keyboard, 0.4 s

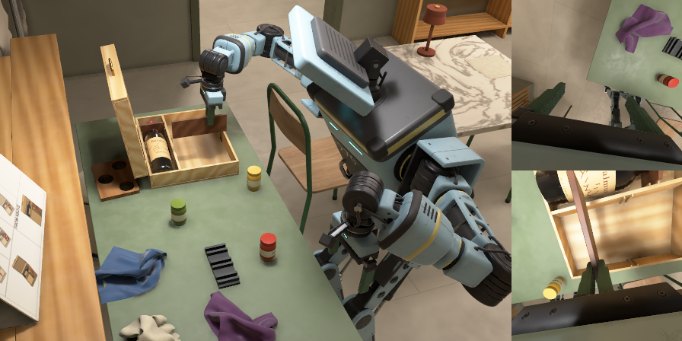R -117 1026 1549, -8 100 -4, -31 1 95, 7. L 230 908 816, 0 100 0, -43 0 90, 110. Base. Camera 1192, 2 62 78, 100 -3 0

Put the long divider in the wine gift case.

R> a16 f16 w73 x7
